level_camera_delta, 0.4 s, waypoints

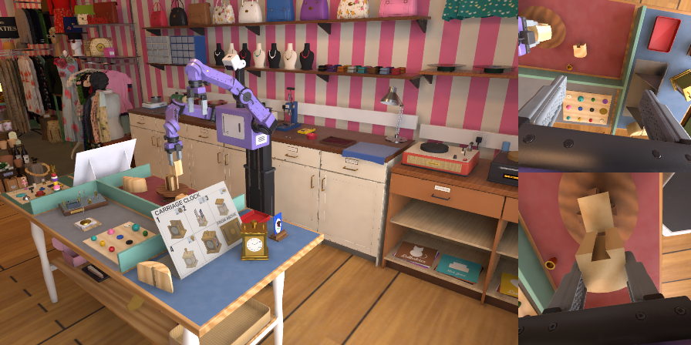R -501 695 2081, 0 100 1, 65 -1 76, 48. L -320 368 1913, 0 100 0, 74 0 -67, 94. Base. Camera 934, -1 35 94, 100 2 0

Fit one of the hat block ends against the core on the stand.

R505514492499498500490 L499500501 B500500500
